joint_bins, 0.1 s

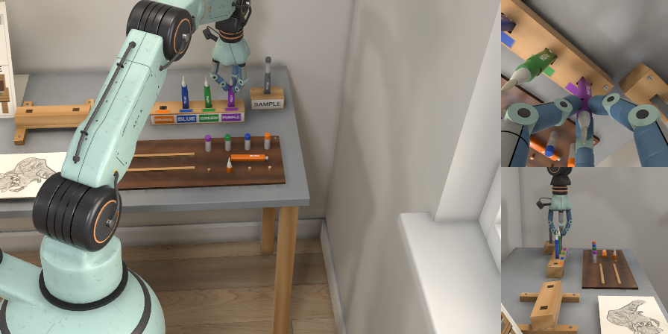R joints -1 47 60 0 65 52, 627 14 907, 0 1 -100, 62 -78 -1, 9, tips 0 -12 146, 10 7 146, -11 6 146. Torso joints 250. Base. Camera -658 -606 2015, 65 29 -70, 41 -91 1

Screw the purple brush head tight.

128 129 127 128 129 174 0 128 128 128 128 128 128 128 128 128 128 128 128 128
